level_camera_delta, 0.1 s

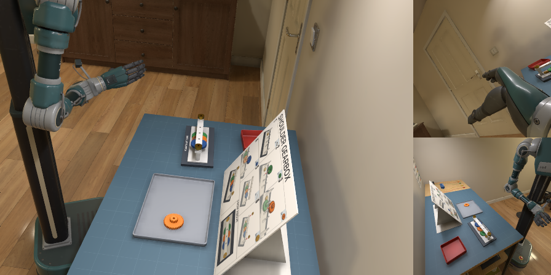R -267 636 1404, 40 5 91, 83 -44 -34, 96, tips 15 -12 123, 21 106 124, 4 106 125, -13 107 122, -28 104 102. Base. Camera 801, 4 57 82, 100 -7 0

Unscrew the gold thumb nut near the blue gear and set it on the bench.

R535509479482491491500 B500500500
